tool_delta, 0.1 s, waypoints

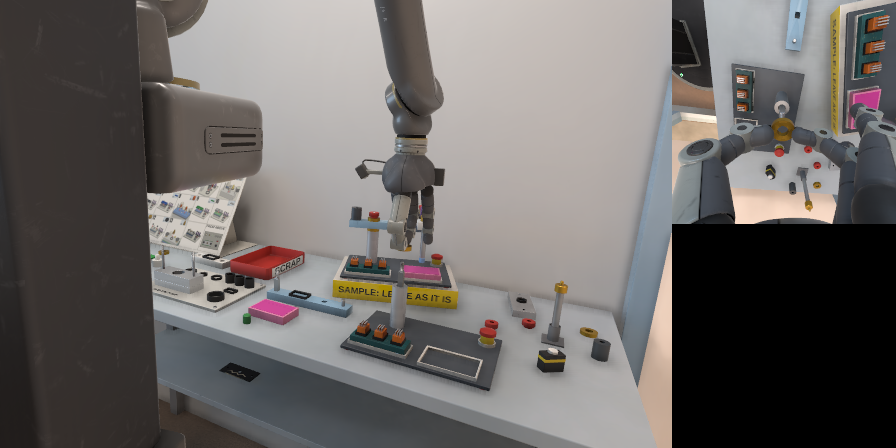R 140 207 785, 1 100 2, 38 -2 93, 21, tips 0 -25 158, 30 95 176, 0 20 161, -30 95 176. Base. Camera 385, 1 21 98, 100 -4 0

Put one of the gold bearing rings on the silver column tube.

R500499518499501501486t500508496i500501499m500487494r500500499 B500500500
